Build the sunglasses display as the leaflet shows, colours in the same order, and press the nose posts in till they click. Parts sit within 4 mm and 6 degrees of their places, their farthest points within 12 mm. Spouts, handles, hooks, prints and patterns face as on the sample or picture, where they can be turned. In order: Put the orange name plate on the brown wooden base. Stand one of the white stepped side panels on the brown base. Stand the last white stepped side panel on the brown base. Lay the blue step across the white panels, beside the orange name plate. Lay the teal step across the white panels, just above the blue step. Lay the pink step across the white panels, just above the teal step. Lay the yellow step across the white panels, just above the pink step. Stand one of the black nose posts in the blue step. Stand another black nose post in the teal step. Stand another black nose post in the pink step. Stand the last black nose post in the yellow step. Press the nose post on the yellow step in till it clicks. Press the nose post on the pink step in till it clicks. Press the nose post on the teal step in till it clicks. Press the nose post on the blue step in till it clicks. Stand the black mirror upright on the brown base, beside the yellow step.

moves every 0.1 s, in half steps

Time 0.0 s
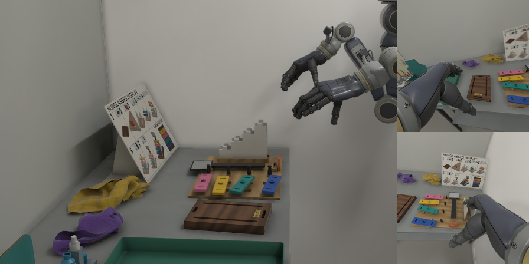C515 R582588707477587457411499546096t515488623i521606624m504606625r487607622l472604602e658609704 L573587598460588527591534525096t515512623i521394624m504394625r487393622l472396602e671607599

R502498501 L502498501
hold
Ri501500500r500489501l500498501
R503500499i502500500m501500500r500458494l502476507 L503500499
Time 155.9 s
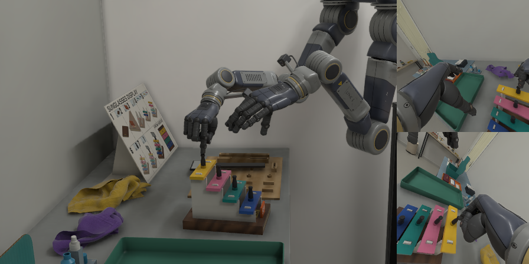C515 R498611611487595471459469414000t521544580i517551625m506543575r490540566l478539560e573586694 L526587573452587510574534557096t515512623i521394624m504394625r487393622l472396602e612607615

Ri501496499
Ri501496499
Ri501494498
hold
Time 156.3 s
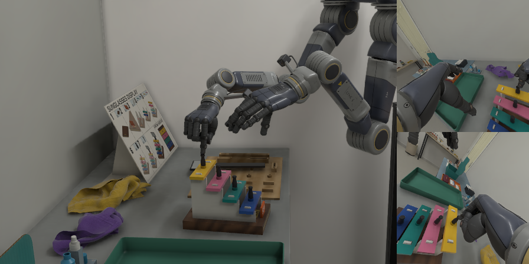C515 R498611611487595471459468415000t521544580i517551626m506543575r490540566l478539560e573586694 L526587573452587510574534557096t515512623i521394624m504394625r487393622l472396602e612607615

R506552506i501494498
R504536506508500496500i501494498
R505516504503500499500
R509496499i501494498
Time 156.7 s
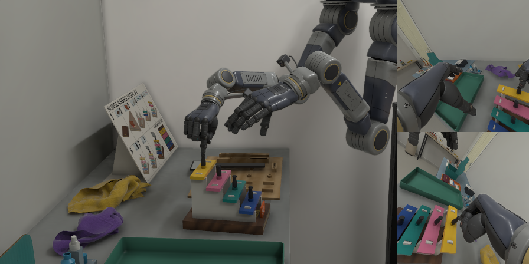C515 R498611612486595470459467415000t521544580i517549625m506543575r490540566l478539560e574587694 L525587573453587510575534557096t515512623i521394624m504394625r487393622l472396602e612607615

R518480496i501494498
R543480487504500499500
R559496482507500498500i500501500
R547524487
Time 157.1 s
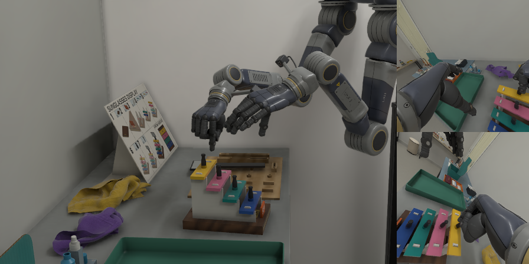C515 R505609609488596474459471414000t521544581i518544623m506543575r490540566l478539560e577589694 L525587572453587510575534557096t515512623i521394624m504394625r487393622l472396602e612607615

R523542495503498499500
R506542500i499504501
R501532503
R502528505
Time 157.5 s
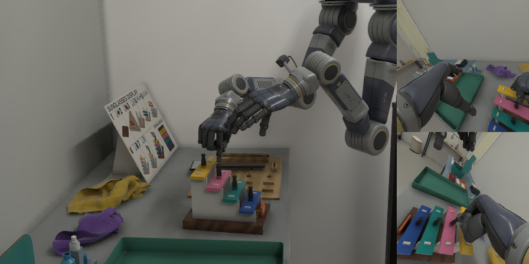C515 R508617608489596475459472413000t521543581i518545624m506543575r490540566l478539560e579591694 L525587572453587510575534558096t515512623i521394624m504394625r487393622l472396602e612607615

R506532506i500502501
R510540508
R509552510i500502501
R506554508i500501500
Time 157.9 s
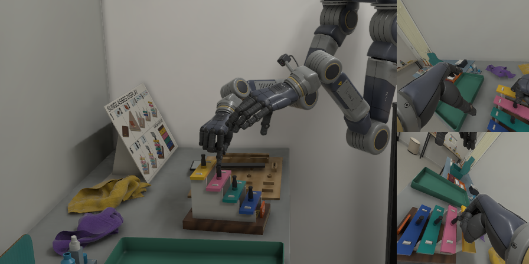C515 R508618608487595472459469414000t521544581i517548625m506543575r490540566l478539560e580592695 L526586573452587510574534557096t515512623i521394624m504394625r487393622l472396602e612607615

hold
Ri499501500
R507552505i499500500
hold
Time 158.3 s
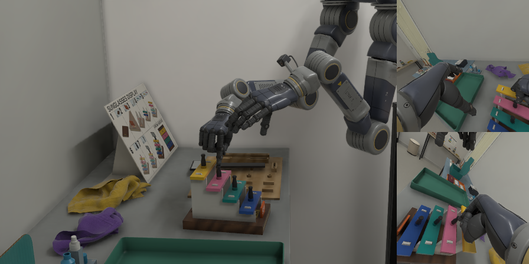C515 R508618608486595471459468415000t521544581i517548624m506543575r490540566l478539560e580592695 L526587573452587510574534557096t515512623i521394624m504394625r487393622l472396602e612607615

R506550506
R504534506506500496500i500501500
R503516503503500499500
R506496500e510504495
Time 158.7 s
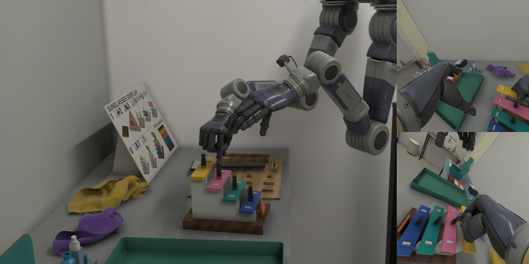C515 R508618608487595471459468415000t521544581i517547624m506543575r490540566l478539560e581593696 L525587573453587510575534557096t515512623i521394624m504394625r487393622l472396602e612607615

R518480498503500499500
R542480489503500499500
R560494485507500498500i500501500
R548522489
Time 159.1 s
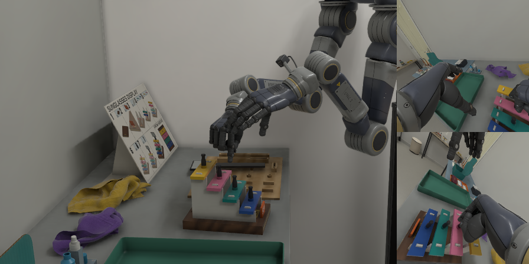C515 R517617606488596474459472413000t521544581i518546624m506543575r490540566l478539560e584595695 L525587572453587510575534558096t515512623i521394624m504394625r487393622l472396602e612607615

R523540495503500499500i500501500
R509542499i500501500
R502532501
R503530503i500501500
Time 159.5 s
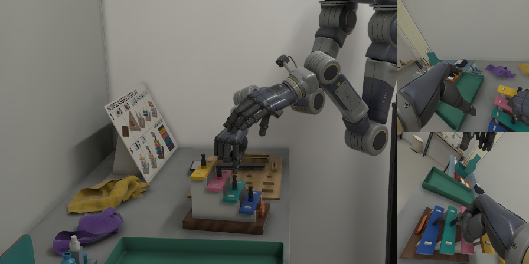C515 R518625605489596475458472413000t521543581i518545623m506543575r490540566l478539560e587596696 L525587572453587510575534558096t515512623i521394624m504394625r487393622l472396602e612607615

R506532506
R507540509i500501500
R507550511
R507552509505498498500i499501501
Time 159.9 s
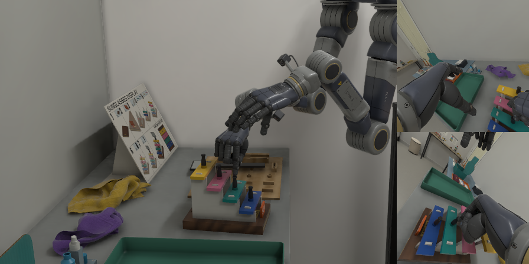C515 R519626605487595471459468415000t521543581i518545623m506543575r490540566l478539560e587597697 L526586573452587510574534557096t515512623i521394624m504394625r487393622l472396602e612607615

hold
Ri499502501
Ri499504501
R506550508i499503501
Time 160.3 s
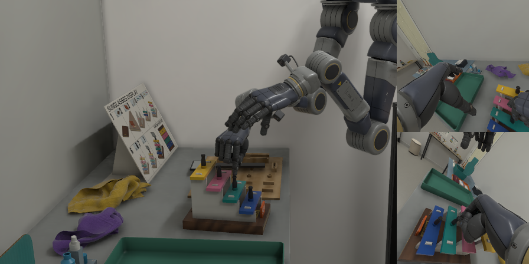C515 R519626605486595471459468415000t521544581i517547624m506543575r490540566l478539560e588597697 L526587573452587510574534557096t515512623i521394624m504394625r487393622l472396602e612607615

R504534506506500496500i499504501
R503516503503500499500i499501500
R507494498i499502501
R517478495i499504501
